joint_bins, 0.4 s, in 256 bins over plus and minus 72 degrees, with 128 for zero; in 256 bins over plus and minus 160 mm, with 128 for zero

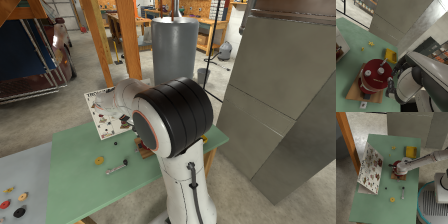R joints -6 8 113 -65 96 101, 492 -95 143, 0 -4 -100, -34 -94 4, 7, tips 24 46 155, 25 87 157, 9 61 102, -14 56 88, -31 57 79. Torso joints 444. Base. Camera 12 109 722, 64 -43 -63, -56 -83 0

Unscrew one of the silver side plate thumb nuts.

143 152 95 140 176 156 13 128 128 128 128 128 128 128 127 129 127 128 129 128 128 131 128 128 128 128
